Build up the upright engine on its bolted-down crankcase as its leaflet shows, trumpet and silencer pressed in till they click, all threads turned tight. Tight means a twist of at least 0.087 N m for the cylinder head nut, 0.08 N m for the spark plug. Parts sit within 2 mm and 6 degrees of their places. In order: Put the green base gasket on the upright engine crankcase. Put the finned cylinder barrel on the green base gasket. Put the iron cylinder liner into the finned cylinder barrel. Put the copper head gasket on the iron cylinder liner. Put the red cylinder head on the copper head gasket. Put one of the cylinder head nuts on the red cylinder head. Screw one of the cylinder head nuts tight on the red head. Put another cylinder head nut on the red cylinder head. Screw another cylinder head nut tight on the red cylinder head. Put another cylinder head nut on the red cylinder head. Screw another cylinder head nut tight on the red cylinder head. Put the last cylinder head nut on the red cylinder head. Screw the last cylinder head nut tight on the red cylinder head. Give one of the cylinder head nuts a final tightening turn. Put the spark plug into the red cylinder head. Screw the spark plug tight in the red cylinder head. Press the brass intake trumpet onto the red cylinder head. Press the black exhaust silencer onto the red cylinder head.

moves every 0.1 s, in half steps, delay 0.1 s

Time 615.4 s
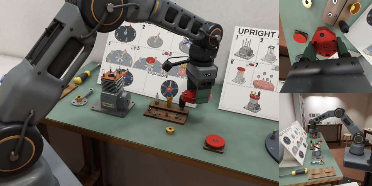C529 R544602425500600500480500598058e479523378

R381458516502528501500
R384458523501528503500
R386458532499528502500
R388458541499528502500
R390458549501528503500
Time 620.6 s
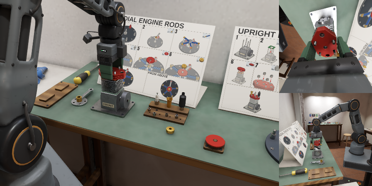C529 R479594447500600500536500593065e449510375

R501468498500496500493
R513456493500486500500
R530454487500470500500
R557470477500444500500
R580492467498420499493
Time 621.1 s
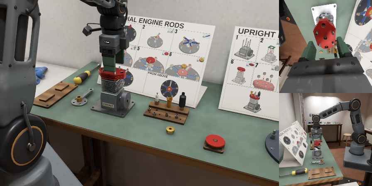C529 R484585445500600500520500598058e449509371

R595506461498406499500
R600512460498400499493
R598522461500402500500
R588538465500410500493
R565558474501432498500
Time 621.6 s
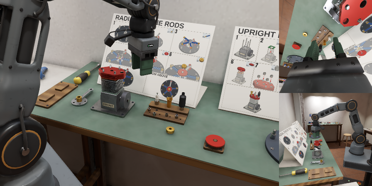C529 R506587436500600500445500584044e456511372

R538576485499458497493
R517586494498480499500
R505586498500494500493
R500566500
R500544500500500500494
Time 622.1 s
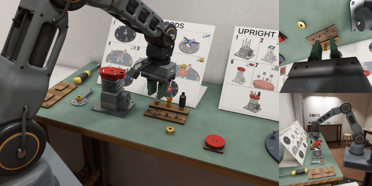C529 R517607431500600500419500559023e465515377

R500520500
R500506500
hold
hold
R499506502500474500500
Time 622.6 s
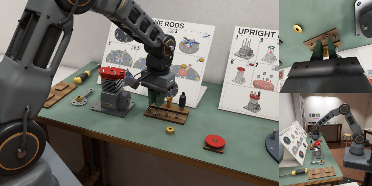C529 R516613431500600500419500559017e467517379

R497514501501444498500
R496522503500416500500
R496524503498398499500
R498526503498394499500
R497526501500404500500
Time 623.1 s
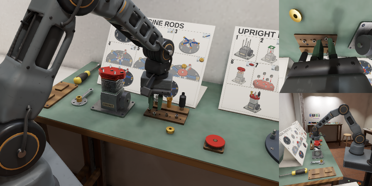C529 R516618432500600500400500496017e468518381

R497526501500440500500
R500524500500476500493
R500514500500494500500
R500504500500500500493
hold
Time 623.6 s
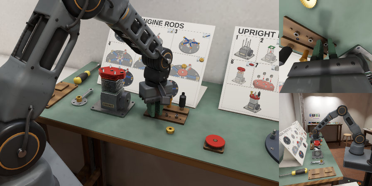C529 R515623432500600500409500459014e470520383

R500500500500500500496
hold
hold
hold
R500484500
R500464500
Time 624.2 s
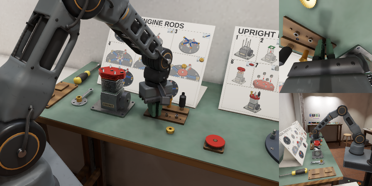C529 R515623432500600500409500459009e469520383

R498434499500498500500
R496410500500492500500
R485398503500476500500
R471402507500454500500
R456414512500426500500
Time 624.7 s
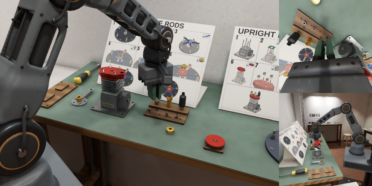C529 R513602432500600500415501448009e461513375

R447430514499404502500
R439448514499394502500
R437460515499392502500
R437466515500392500500
R438468516500392500500
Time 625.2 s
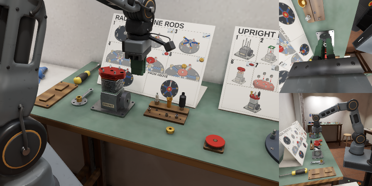C529 R499587436500600500479500402009e453509370

R439468514499394502500
R442472514499398502500
R455490511500418500500
R470514509500444500500
R486530504499472502500
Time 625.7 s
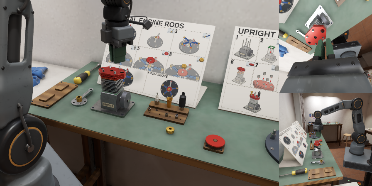C529 R483580440500600500569500428009e447507367

R497534501
R500522500
R500508500
R500500500501500498500
hold
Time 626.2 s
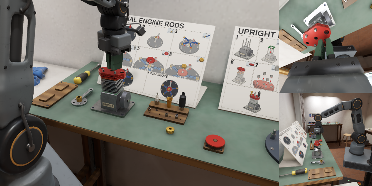C529 R482586440499600499574500433009e448508368

hold
R500504500
R500510500
R500514500
R500512500
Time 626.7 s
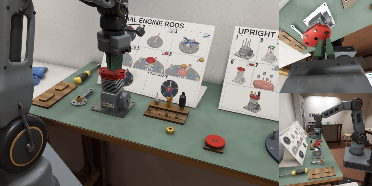C529 R482587440500600500575500433009e448508368

hold
hold
hold
R500500500500548500500
R500500500502598501500
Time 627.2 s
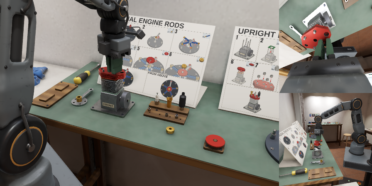C529 R482589440500600499572500430009e448508369

R500500500502618501500
R500500500500620500500
R500500500500618500500
R500500500500618500500
R500500500500620500500
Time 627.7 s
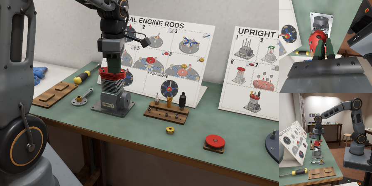C529 R482589440500600500472500404009e448508369

R500500500502618501500
R500500500502620501500
R500500500500620500500
R500500500500620500500
R500500500500620500500
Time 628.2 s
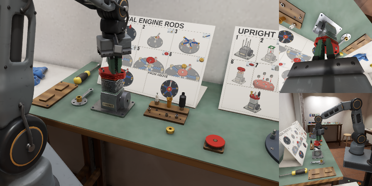C529 R482589440500600500404500471009e448508368

R500500500500620500500
R500500500501618498500
R500500500501620498500
R500500500502620501500
R500500500502620501500
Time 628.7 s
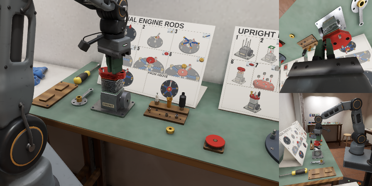C529 R482589440501600500440501580009e448508369

R500500500502618501500
R500500500500618500500
R500500500500620500500
R500500500501620498500
R500500500501618498500
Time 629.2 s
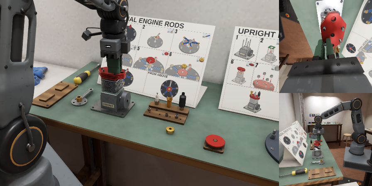C529 R482589440500600499545501589009e448508369

R500500500503618499500
R500500500502620501500
R500500500502620501500
R500500500500610500510
R500500500500570500506
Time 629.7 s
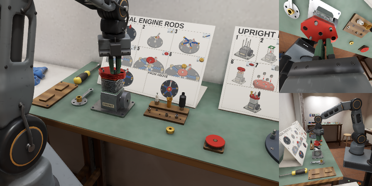C529 R482589440500600499600500500009e448508369

hold
hold
hold
hold
hold
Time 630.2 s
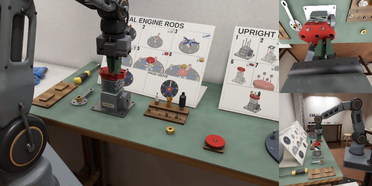C529 R482589440500600499598500480009e448508369

hold
R500500500500492500500
R500500500500452500500
R500500500500408500500
R500500500500386500500
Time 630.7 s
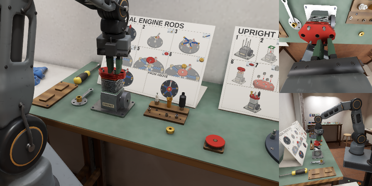C529 R482589440500600499600500504015e448508369

R500500500500382500500
R500500500500382500500
R500498500500384500500
R500498500498384499500
R500500500498384499500
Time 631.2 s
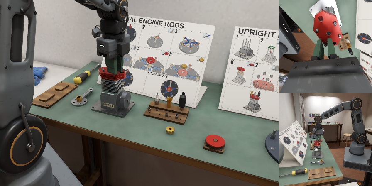C529 R482589440500600500553500585015e448508369

R502500501500382500500
R502500501500382500500
R500500500500382500500
R498500499498384499500
R500500500498382499500
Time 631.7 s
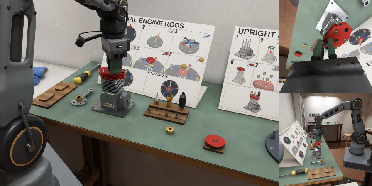C529 R482589440501600500449500586015e448508368

R500500500499382502500
R500500500499384502500
R500500500500384500500
R500500500500382500500
R500500500498382499500
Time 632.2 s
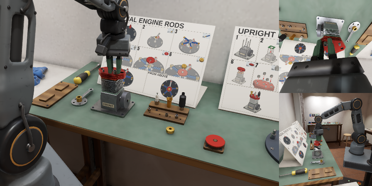C529 R482589440500600501400500495015e448508368

R500500500498384499500
R500500500500382500500
R500500500500382500500
R500500500500382500500
R500500500500382500500
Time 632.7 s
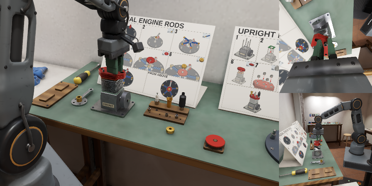C529 R482589440500600500458500409015e448508369

R500500500500392500494
R500500500500430500500
R500500500500474500494
hold
R500500500500500500496
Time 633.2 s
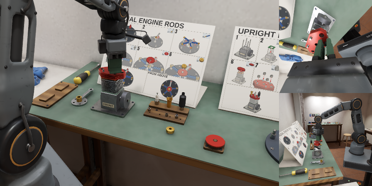C529 R482589440499600500531500405010e448508369

hold
R500500500500508500500
R500500500500550500500
R500500500500592500500
R500500500500612500500
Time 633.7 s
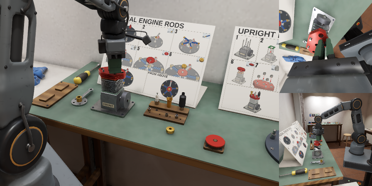C529 R482589440499600500517500401009e448508369

R500500500500616500500
R500500500500618500500
R500500500500618500500
R500500500501618498500
R500500500501618498500
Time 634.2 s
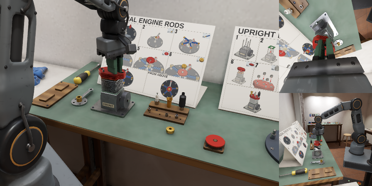C529 R482589440500600500422500438009e448508369

R500500500502616501500
R500500500502618501500
R500500500502618501500
R500500500500618500500
R500500500500618500500
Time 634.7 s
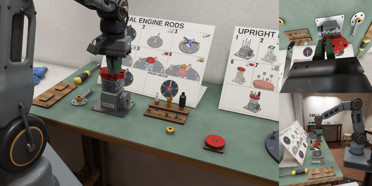C529 R482589440500600500409500541009e448508369

R500500500501618498500
R500500500501618498500
R500500500502618501500
R500500500502618501500
R500500500500618500500
